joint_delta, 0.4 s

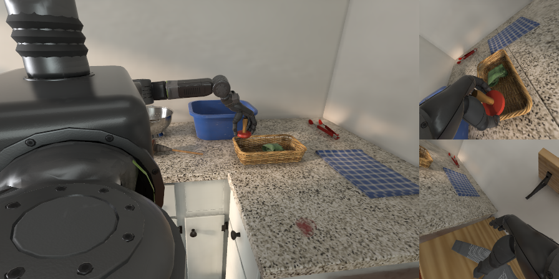R joints 75 67 -69 110 -116 56 -150, 518 -277 192, 17 5 -98, 94 28 17, 96, tips 15 -12 123, 21 106 124, 4 106 125, -13 107 122, -28 104 102. L joints 58 72 -56 94 71 -58 17, 513 429 126, 0 -1 -100, -100 7 0, 56, tips 14 -12 124, 21 -84 125, 4 -82 125, -13 -77 122, -27 -80 109. Torso joints 380. Base. Camera 51 -302 471, 35 84 -41, 92 -38 1

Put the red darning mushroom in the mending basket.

R500501500501500499501500t500500500 L505392480423355481651485t502489499i500509499m500502500r500500500l500500500 B500500500
